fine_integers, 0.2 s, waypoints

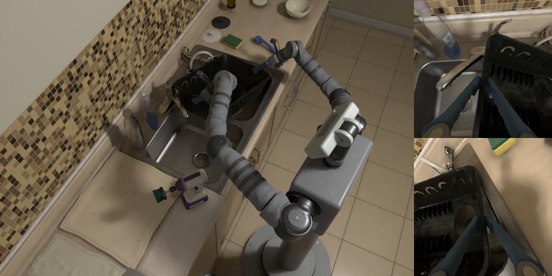R 611 -559 19, 66 27 -70, -10 -89 -44, 12. L 700 -127 150, 60 6 -80, -7 -99 -13, 11. Camera -12 758 1526, 33 -44 -83, -83 -56 -4
61124,-55950,1923,-25660,3519,-9317,1214,69984,-12708,14959,-28865,1564,-9493,1085

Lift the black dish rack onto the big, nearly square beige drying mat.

60924,-57671,6410,-25834,1810,-9658,0,64795,-13510,17331,-28782,93,-10060,0
